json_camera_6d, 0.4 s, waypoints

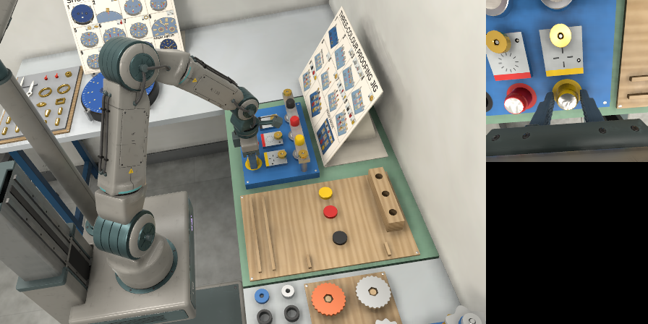R 29 -10 1326, 14 64 75, 10 75 -66, 41. Base. Camera 1037, -14 -64 -75
{"arm": {"position": [0.029, -0.010, 1.326], "rotation": [0.985, -0.165, -0.044, 0.096, 0.749, -0.656], "gripper": 0.041}, "base": [0.000, 0.000, 0.000]}

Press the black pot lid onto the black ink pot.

{"arm": {"position": [0.049, -0.015, 1.268], "rotation": [0.985, -0.167, -0.046, 0.097, 0.749, -0.655], "gripper": 0.041}, "base": [0.000, 0.000, 0.000]}
